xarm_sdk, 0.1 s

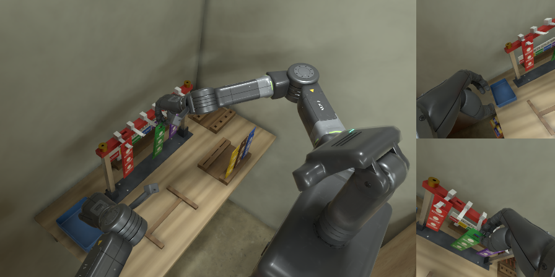R 572 -207 326, 20 0 -98, 98 0 20, 0, tips 15 39 124, 23 52 125, 6 52 125, -10 42 56, -22 42 51. L 459 147 323, 14 -17 -98, -99 -1 -14, 31, tips 15 -23 125, 24 -70 125, 6 -70 125, -10 -40 66, -22 -39 59. Base. Camera 70 386 1127, 32 -59 -74, -81 -58 11
right.set_servo_cartesian([571.7, -207.5, 326.3, 168.5, -0.1, 90.0])
right.set_gripper_position(0)
right.move_thumb(14.8, 39.1, 124.1)
right.move_index(23.2, 51.7, 125.2)
right.move_middle(6.1, 51.7, 125.3)
right.move_ring(-10.5, 42.5, 56.1)
right.move_little(-22.1, 42.2, 50.9)
left.set_servo_cartesian([459.4, 146.8, 322.6, -171.9, -9.8, -91.0])
left.set_gripper_position(275)
left.move_thumb(14.9, -23.5, 124.7)
left.move_index(23.6, -69.6, 125.4)
left.move_middle(5.8, -69.5, 125.2)
left.move_ring(-9.8, -39.9, 65.8)
left.move_little(-21.5, -38.9, 59.4)
base.move(0.0, 0.0, 0.0)

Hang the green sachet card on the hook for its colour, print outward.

right.set_servo_cartesian([579.2, -207.2, 326.2, 168.7, 0.3, 90.0])
right.move_thumb(14.8, 48.6, 121.1)
right.move_index(22.3, 47.3, 124.3)
right.move_middle(6.1, 46.2, 122.8)
right.move_ring(-10.7, 42.7, 56.0)
right.move_little(-21.6, 41.8, 51.1)
left.set_servo_cartesian([459.5, 146.9, 322.5, -171.9, -9.7, -91.0])
left.move_thumb(15.0, -23.5, 124.7)
left.move_index(23.6, -69.7, 125.4)
left.move_middle(5.8, -69.6, 125.1)
left.move_ring(-9.9, -40.4, 65.9)
left.move_little(-21.3, -38.9, 59.5)
base.move(-0.1, 0.2, 0.0)
